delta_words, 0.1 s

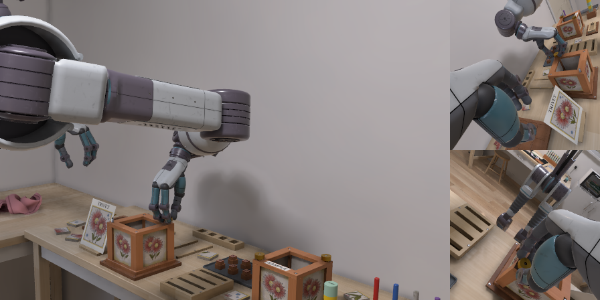R -154 499 1633, 0 100 -2, -58 -2 -81, 17, tips 21 40 153, 34 77 155, 9 78 155. L -463 381 1822, 17 98 -1, -98 17 7, 36, tips 22 -30 153, 34 -86 155, 9 -86 154. Base. Camera 652, 0 18 98, 100 -2 0

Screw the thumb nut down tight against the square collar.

R right 1 near 1 cw 23 close 17t504534486i497483493m498483491 L right 1 open 1t500500500i500501500m500500500 B500500500
